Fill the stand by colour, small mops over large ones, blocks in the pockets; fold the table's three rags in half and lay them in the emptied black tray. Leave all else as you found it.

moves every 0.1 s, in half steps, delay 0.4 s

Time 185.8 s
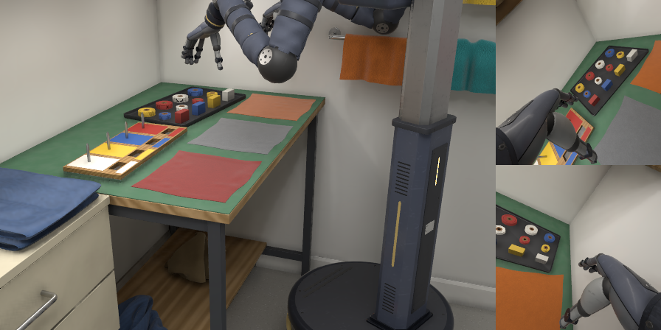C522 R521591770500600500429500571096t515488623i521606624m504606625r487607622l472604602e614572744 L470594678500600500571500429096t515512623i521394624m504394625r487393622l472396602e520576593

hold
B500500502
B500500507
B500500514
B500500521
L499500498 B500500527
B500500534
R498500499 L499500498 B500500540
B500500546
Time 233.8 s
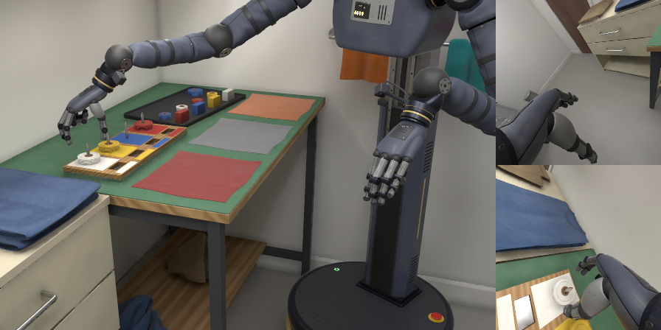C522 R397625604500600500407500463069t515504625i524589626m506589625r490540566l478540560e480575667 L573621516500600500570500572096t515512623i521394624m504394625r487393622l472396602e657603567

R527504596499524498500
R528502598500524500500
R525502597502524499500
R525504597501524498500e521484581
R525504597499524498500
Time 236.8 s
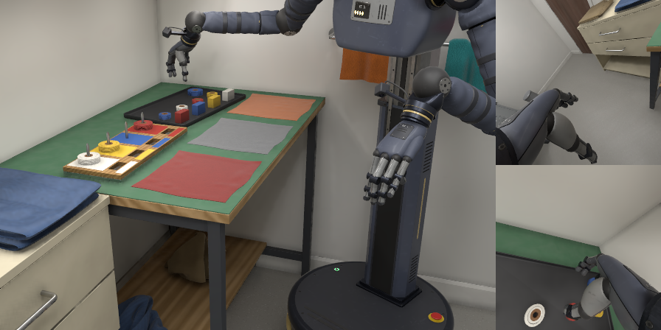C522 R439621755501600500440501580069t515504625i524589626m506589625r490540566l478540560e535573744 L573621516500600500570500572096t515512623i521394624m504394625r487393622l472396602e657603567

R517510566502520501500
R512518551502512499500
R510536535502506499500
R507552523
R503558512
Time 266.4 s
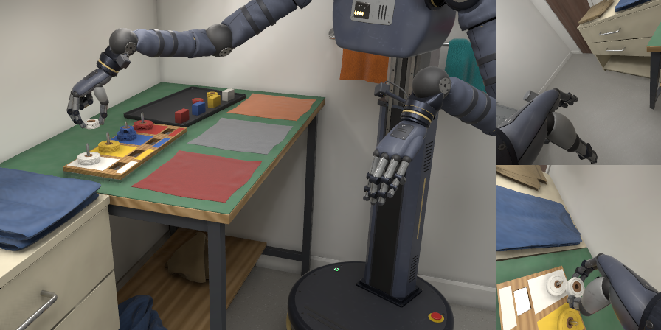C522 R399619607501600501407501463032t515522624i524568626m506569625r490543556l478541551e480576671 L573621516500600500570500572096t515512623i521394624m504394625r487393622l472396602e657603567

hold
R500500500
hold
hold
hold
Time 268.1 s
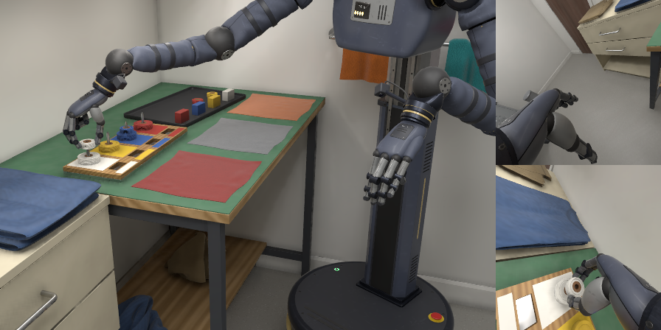C522 R397630603500600500407500463032t516522624i524568626m506569625r490543556l478542551e481577664 L573621516500600500570500572096t515512623i521394624m504394625r487393622l472396602e657603567

hold
hold
Rt501517497i499490498m500493498
Rt500506499i500497499m500497499
Rt500499500i500501500m500501500
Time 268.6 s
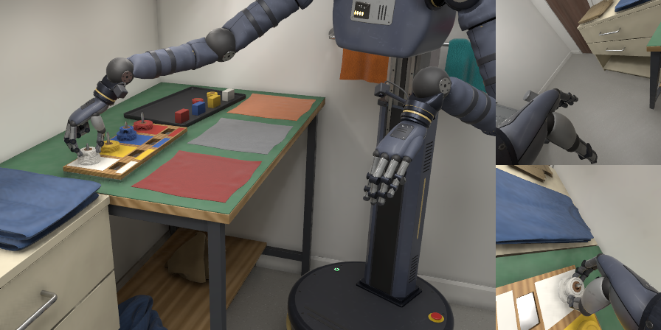C522 R397636603500600500407500463032t516522624i524568626m506569625r490543556l478542551e482578663 L573621516500600500570500572096t515512623i521394624m504394625r487393622l472396602e657603567

Rt500498500i500502500m500502500
Rt500497500i499503500m500503500
Rt500496500i499504500m500504500
Rt500491500i500513500m500510500r500498503l501498503
R500500500t500494500i500511500r500498506l501497505
Ri500507499r500499504l500499503
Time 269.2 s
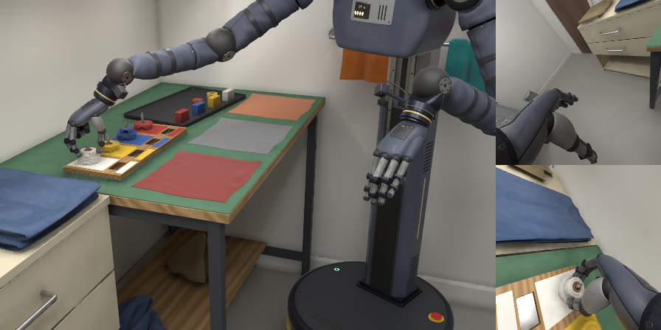C522 R397636603500600500407500463036t516519624i524570626m506571625r490543556l478542551e482578663 L573621516500600500570500572096t515512623i521394624m504394625r487393622l472396602e657603567

Rr500500502l500499505
Rr500500502
Rt499501500l501499504
Ri500499500r500500502
Rr500500502
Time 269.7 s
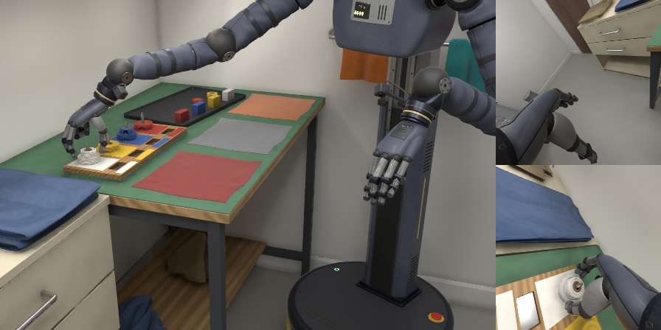C522 R397636604500600500407500463055t516512624i524582625m506581625r490541561l478540555e482578663 L573621516500600500570500572096t515512623i521394624m504394625r487393622l472396602e657603567

Rr500500502
R500498500r500500502
R500484500
R500466500r500499501
R501448502
R504434505
R508434523500504500500
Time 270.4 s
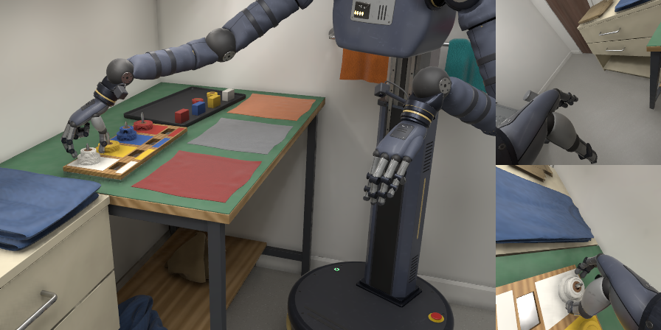C522 R397636603500600500407500463054t515512624i523581625m506581625r490541565l479539559e482578663 L573621516500600500570500572096t515512623i521394624m504394625r487393622l472396602e657603567

R516446543500506500500
R523472568502510499500
R530492585499514498500
R532504593499516498500e519512596
R533504595500516500500
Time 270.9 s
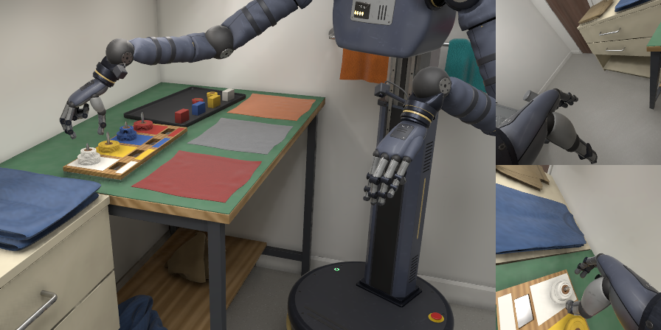C522 R398622605500600500407499464054t515512624i523581625m506581625r490540566l479539559e481577668 L573621516500600500570500572096t515512623i521394624m504394625r487393622l472396602e657603567

R535504594502516499500
R535504594499514498500
R533504595499514498500
R533504595499516498500
R532504593501516498500
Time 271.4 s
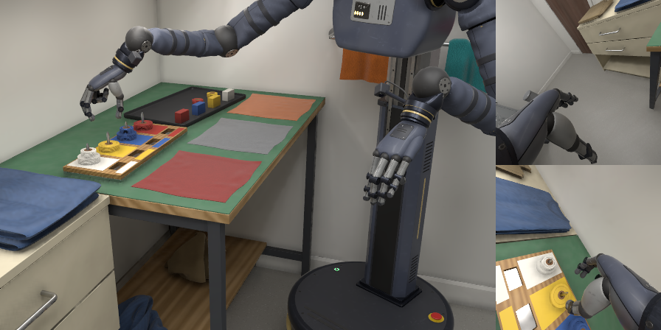C522 R406619627499600500403499476054t515512624i523581625m506581625r490540566l479539559e485580692 L573621516500600500570500572096t515512623i521394624m504394625r487393622l472396602e657603567

R534504592501514498500
R534504592500514500500
R533504595500516500500
R533504595502516499500
R532504593501516498500
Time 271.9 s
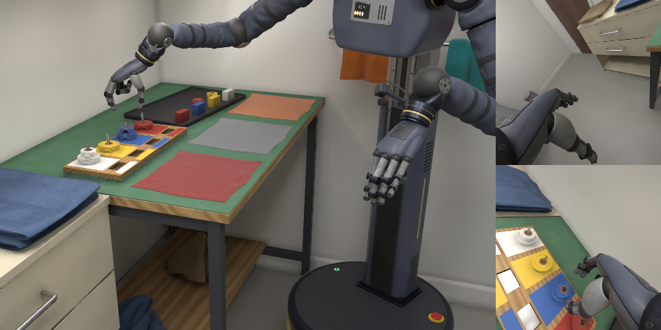C522 R415619653500600500401500490054t515512624i523581625m506581625r490540566l479539559e494577716 L573621516500600500570500572096t515512623i521394624m504394625r487393622l472396602e657603567

R534504592501516498500
R535504594502514499500
R533504595500514500500e570502534
R532504593500516500500e566500529
R532504593502516499500
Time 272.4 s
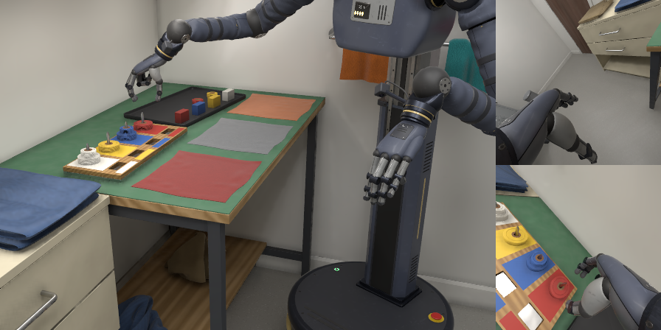C522 R425620678500600500400500504054t515512624i523581625m506581625r490540566l479539559e508573733 L573621516500600500570500572096t515512623i521394624m504394625r487393622l472396602e657603567

R534504592502516499500
R534504592500514500500
R533504595500514500500
R533504595502516499500
R532502593502516499500e554512499
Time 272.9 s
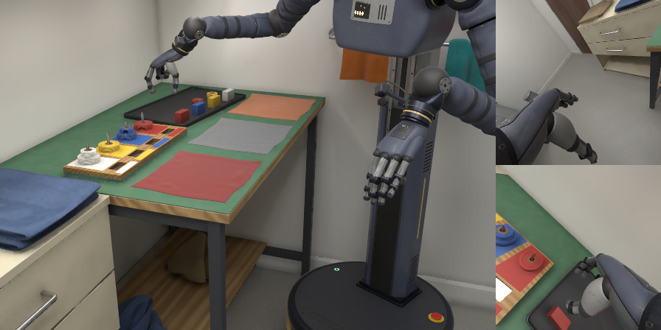C522 R434621703500600500402500518054t515512624i523581625m506581625r490540566l479539559e528574742 L573621516500600500570500572096t515512623i521394624m504394625r487393622l472396602e657603567

R532502593500516500500e552516494
R534504592500516500500e547520489
R534504590502516499500e539520485
R530506585502516499500e530512489
R526514572500512500500
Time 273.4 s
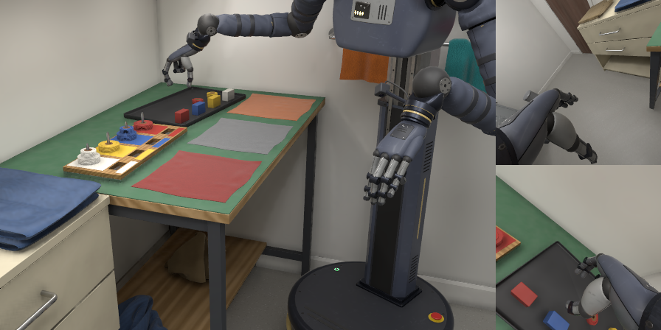C522 R444622732500600500406500534054t515512624i523581625m506581625r490540566l479539559e547576744 L573621517500600500570500572096t515512623i521394624m504394625r487393622l472396602e657603567

R520524557500510500500
R513540538
R508554521
R505558509
R501554502
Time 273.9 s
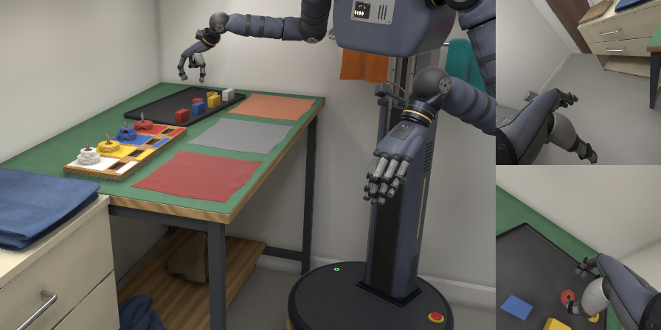C522 R452624752500600500411500545054t515512624i523581625m506581625r490540566l479539559e555579742 L573621516500600500570500572096t515512623i521394624m504394625r487393622l472396602e657603567

R498546501
R500538500
R500530500
R502526499
R501514498
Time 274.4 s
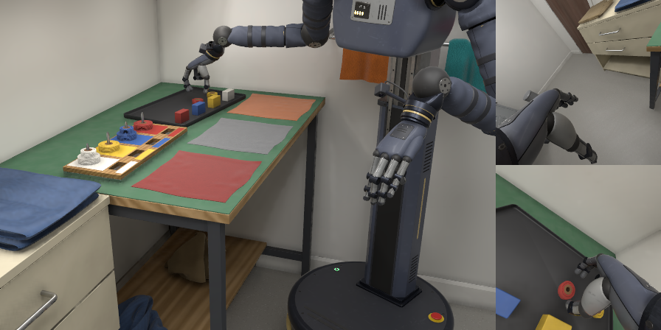C522 R454638758500600500412500547054t515512624i523581625m506581625r490540566l479539559e555583738 L573621516500600500570500572096t515512623i521394624m504394625r487393622l472396602e657603567

hold
R500500500
Rt500504500i500496500m500496500
Rt500505500i500495500m500495500
Rt500505500i500495500m500495500
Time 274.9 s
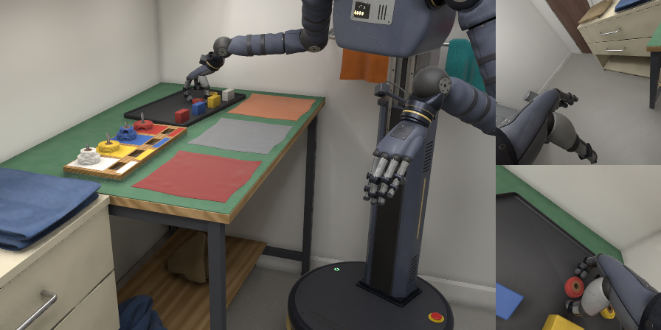C522 R454645758500600500412500547054t515512624i523581625m506581625r490540566l479539559e555585736 L573621516500600500570500572096t515512623i521394624m504394625r487393622l472396602e657603567

Rt500504500i500495500m500495500
Rt500504500i500496500m500495500
Rt500504500i500496500m500495500
Rt500504500i500496500m500495500
Rt500504500i500496500m500495500
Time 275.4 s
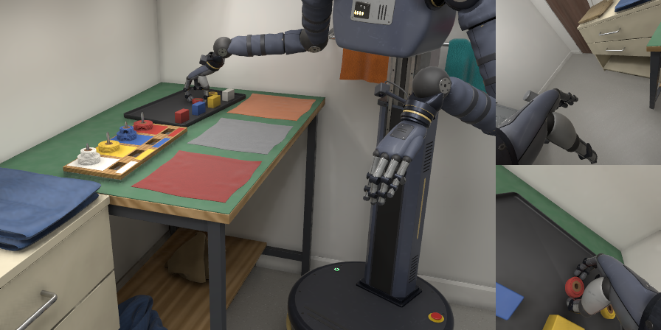C522 R454645758500600500412500547044t515517624i523576625m506576625r490540566l479539559e555585736 L573621516500600500570500572096t515512623i521394624m504394625r487393622l472396602e657603567

Rt500501500i500501500m500499500
Rt501509498i500498499m500497498r500500499l500500499
Rt501517496i499494498m500493497r500500497l500500498
Rt502522494i499490498m500490496l501500497
Rt501520495i499490498r500500497l501501497
Rt501520495i499489498m500489497r500500497
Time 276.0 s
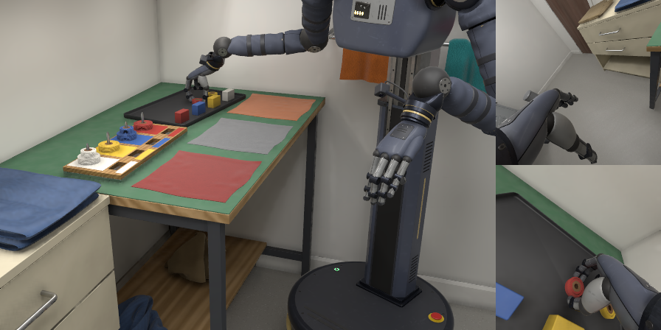C522 R454645758500600500412500547035t515520625i524571625m506570626r490540566l479539559e555585736 L573621516500600500570500572096t515512623i521394624m504394625r487393622l472396602e657603567

Rr500500497l501501498
Rr500500497l500500498
hold
R500496500r500501497l500500498
R500484500
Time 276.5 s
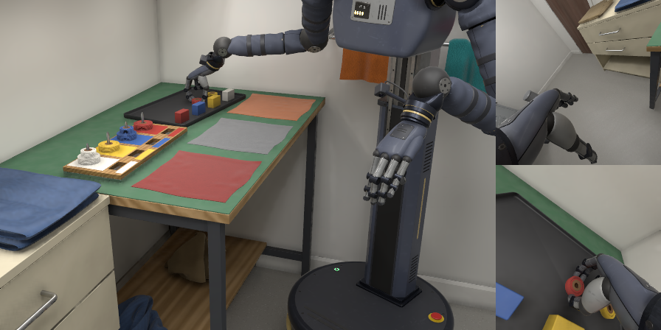C522 R454645758500600500412500547032t515523624i524571625m506570625r490540561l479540556e555585736 L573621516500600500570500572096t515512623i521394624m504394625r487393622l472396602e657603567

R500468500
R500446500r499501499l500501499
R499430498
R495418491
R492414477r500501499l500501499e492470525
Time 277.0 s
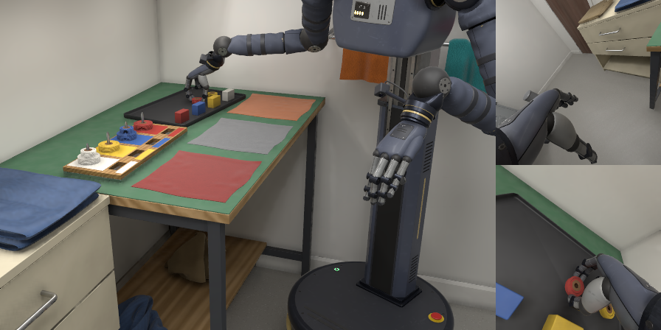C522 R454643758500600500412500547032t515523624i524570625m507570625r490541558l479540553e555585737 L573621516500600500570500572096t515512623i521394624m504394625r487393622l472396602e657603567

R482428451499494498500
R474452428499488498500
R465476414500486500500
R464492408500484500500
R464498408500484500500
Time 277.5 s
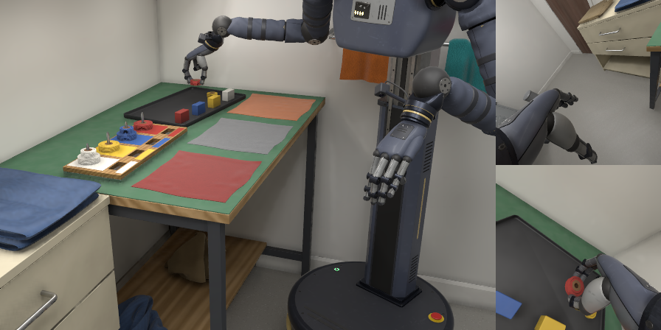C522 R453624756499600500412499547032t515523624i524570625m507570625r490542557l478541552e556579742 L573621517500600500570500572096t515512623i521394624m504394625r487393622l472396602e657603567

R464498408500486500500
R463500406500486500500e445502490
R463500406498486501500e443500491
R464500408498486501500
R466500408499486498500
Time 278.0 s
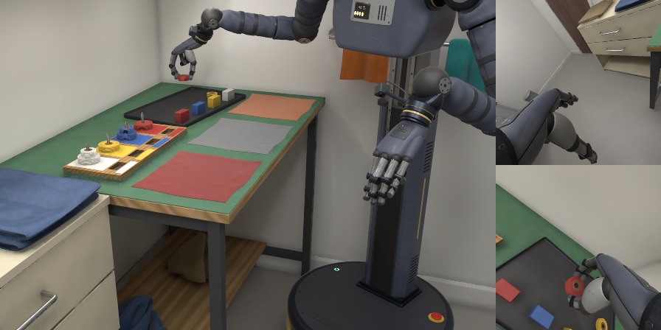C522 R444618733500600501406500535032t515523624i524570625m507570625r490542556l478542551e546579742 L573621516500600500570500572096t515512623i521394624m504394625r487393622l472396602e657603567

R466498408500486500500
R464498408500486500500
R466500408498486501500
R466500408498486501500e434490473
R466500410500486500500
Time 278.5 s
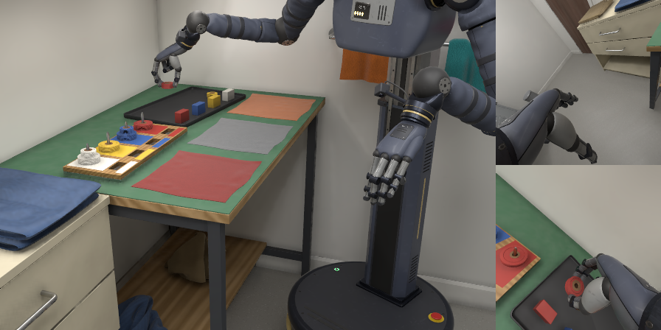C522 R434618708500600500403500523032t515523624i524570625m507570625r490542556l478542551e530580738 L573621516500600500570500572096t515512623i521394624m504394625r487393622l472396602e657603567

R468504417500486500500
R477522440498490501500
R486536465
R496536485
R499526496
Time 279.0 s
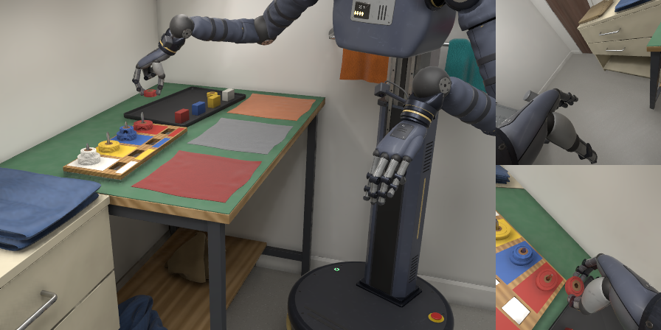C522 R425618683500600501400500510032t515523624i524570625m507570625r490542556l478542551e511578731 L573621516500600500570500572096t515512623i521394624m504394625r487393622l472396602e657603567

R500514500
R500504500
hold
hold
hold
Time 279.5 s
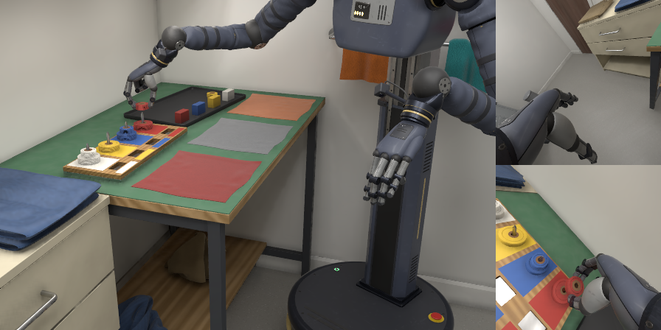C522 R421626674500600500400500506032t515523624i524570625m507570625r490542556l478542551e507581725 L573621516500600500570500572096t515512623i521394624m504394625r487393622l472396602e657603567

R500504500
R500510500
R500512500
R500512500
R500512500
R500514500
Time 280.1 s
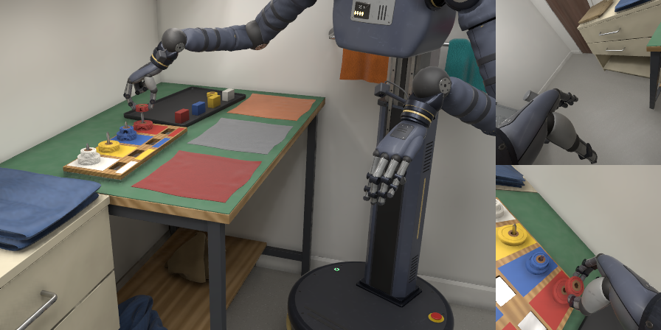C522 R421626674500600500400500505032t515523624i524570625m507570625r490542556l478542551e507581725 L573621516500600500570500572096t515512623i521394624m504394625r487393622l472396602e657603567

R500514500
R500516500
R500520500
R500524500
R500520500
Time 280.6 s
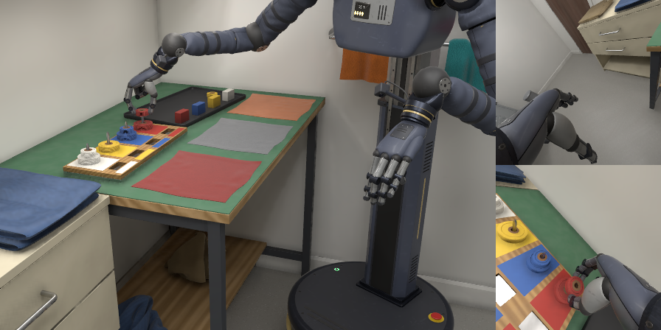C522 R421630674500600500400500505032t515523624i524570625m507570625r490542556l478542551e508583724 L573621516500600500570500572096t515512623i521394624m504394625r487393622l472396602e657603567

R500516500
hold
hold
hold
Rt501515496i499492498m499492497r500501500
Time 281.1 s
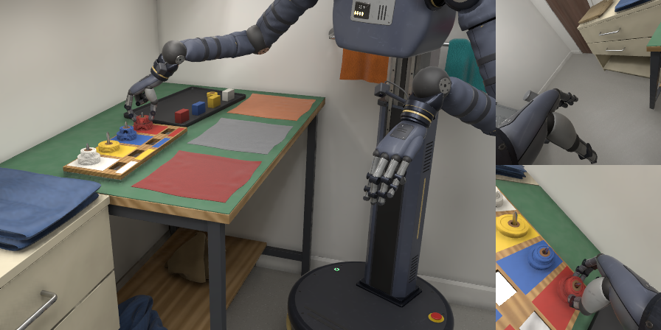C522 R421635674500600500400500506032t515523624i524570625m507570625r490542556l478542551e509585723 L573621516500600500570500572096t515512623i521394624m504394625r487393622l472396602e657603567

Rt500505499i500497499m500497499
Rt500499500i500501500m500501500r500499500
Rt500498500i500502500m500502500r500499500
Rt500498500i500504500m500504500
Rt500497500i500504500m500504500
Rt500492500i500508500m500510500r500500503l500499504
Rm500508500r500499504l500499503
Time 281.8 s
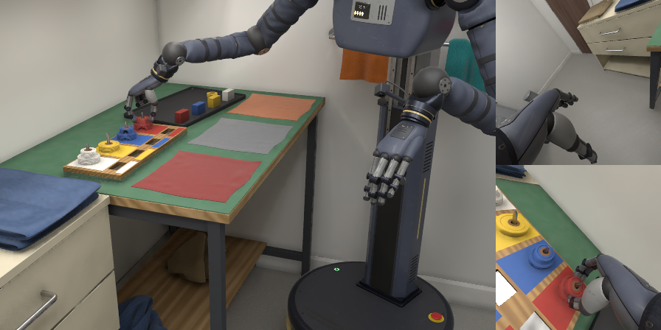C522 R421636674500600500400500506035t515521624i524571625m506571625r490542556l478542551e509585723 L573621516500600500570500572096t515512623i521394624m504394625r487393622l472396602e657603567

Rr500499507l501498506
hold
Rr500499504l500500503
Rr500500502l500500502
Rr500500502
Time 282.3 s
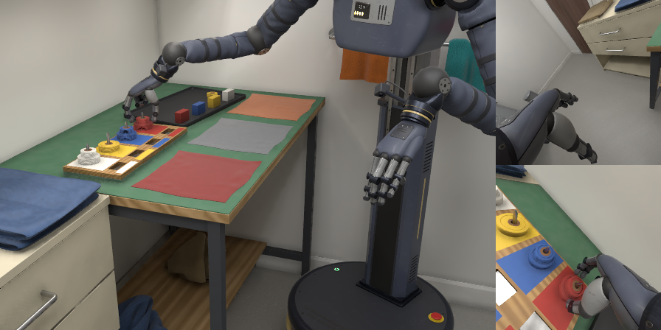C522 R421636674500600500400500506052t515513624i524580625m506581625r490541560l478540554e509585723 L573621516500600500570500572096t515512623i521394624m504394625r487393622l472396602e657603567

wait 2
R502484499
R502464499
R501444502e488476516
R504432505e487470520
R509436524500504500500
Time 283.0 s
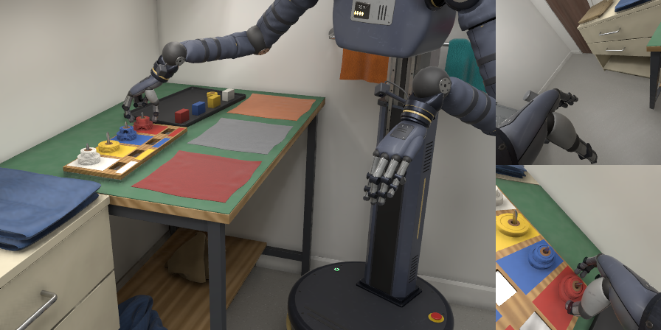C522 R421636674500600500400500506054t515512624i524581625m506582625r490540566l478539559e509585723 L573621516500600500570500572096t515512623i521394624m504394625r487393622l472396602e657603567

R519450546500510500500
R530476570500516500500
R537496587500520500500
R539504595499520498500
R539504595501520498500
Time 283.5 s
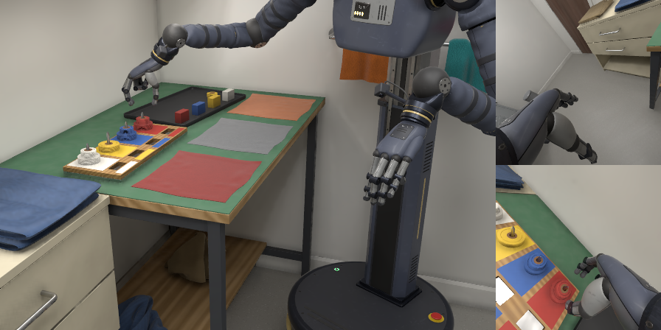C522 R422620677500600500400500508054t515512624i524581625m506582625r490540566l478539559e509579729 L573621516500600500570500572096t515512623i521394624m504394625r487393622l472396602e657603567

R539506595502520499500e565502525
R539506593502520499500e567500523
R539504593500520500500e563500518
R539504593500520500500e562500514
R539506595502520499500e560498512
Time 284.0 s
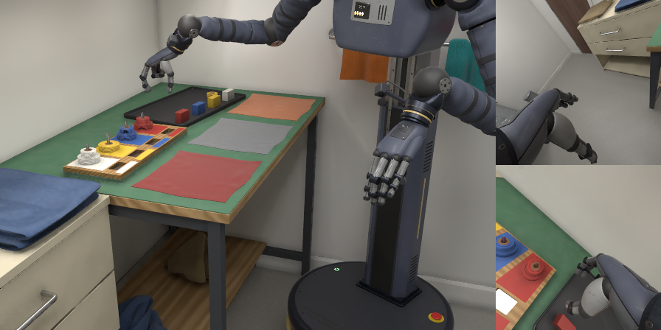C522 R431619699500600500403500524054t515512624i524581625m506582625r490540566l478539559e523581736 L573621516500600500570500572096t515512623i521394624m504394625r487393622l472396602e657603567

R539506595502520499500e557496509
R539504593500520500500e552496508
R539504593500520500500e548494507
R539506595500520500500
R539504593500520500500
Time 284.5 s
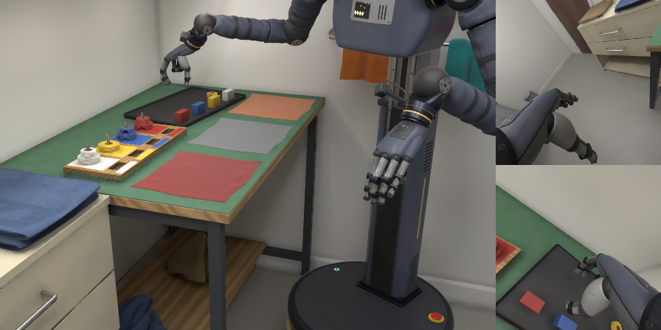C522 R443620727500600500410500543054t515512624i524581625m506582625r490540566l478539559e544580741 L573621516500600500570500572096t515512623i521394624m504394625r487393622l472396602e657603567

R539504595502520499500
R539504595502520499500e527514486
R538506591500520500500e522518483
R537508587500520500500
R531512574502518499500
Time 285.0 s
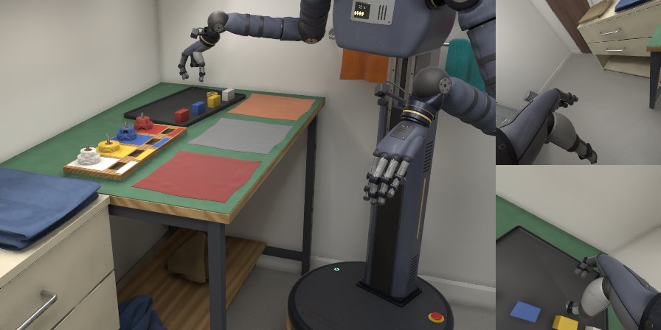C522 R453621750500600499418500558054t515512624i524581625m506582625r490540566l478539559e554579742 L573621516500600500570500572096t515512623i521394624m504394625r487393622l472396602e657603567

R525520558502516499500
R516538541
R510552526
R505558511
R503558503
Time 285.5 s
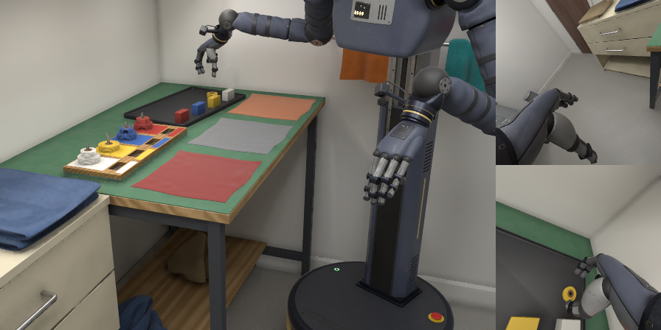C522 R463623774500600500430500572054t515512624i524581625m506582625r490540566l478539559e559581740 L573621516500600500570500572096t515512623i521394624m504394625r487393622l472396602e657603567

R500550500
R499540498
R499532498
R500526500
R500514500
